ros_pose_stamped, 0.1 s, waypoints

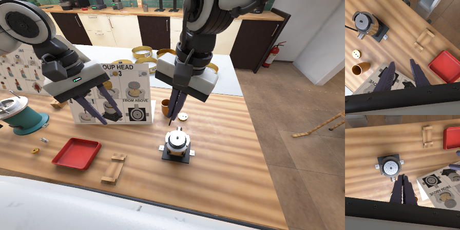R 379 54 233, 0 21 -98, 29 94 20, 4. L 359 267 206, -1 -19 -98, -75 65 -12, 44. Base. Head 10 50. Camera 146 13 513, 63 11 -77, 17 -98 0
right_pose: {position: {x: 0.3788, y: 0.0541, z: 0.2329}, orientation: {x: -0.144, y: -0.984, z: -0.105, w: 0.013}}
right_gripper: {position: 0.0042}
left_pose: {position: {x: 0.3586, y: 0.2671, z: 0.2056}, orientation: {x: 0.409, y: -0.907, z: 0.086, w: 0.042}}
left_gripper: {position: 0.0444}
base: {forward: 0.0000, left: 0.0000, turn_left: 0.000}
head: {pan: 0.174, tilt: 0.874}

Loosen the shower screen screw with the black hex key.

right_pose: {position: {x: 0.3677, y: 0.0464, z: 0.2393}, orientation: {x: -0.466, y: -0.884, z: -0.037, w: 0.017}}
right_gripper: {position: 0.0000}
left_pose: {position: {x: 0.3480, y: 0.2851, z: 0.2060}, orientation: {x: 0.089, y: -0.995, z: 0.036, w: 0.004}}
base: {forward: 0.0002, left: 0.0005, turn_left: 0.000}
head: {pan: 0.173, tilt: 0.872}
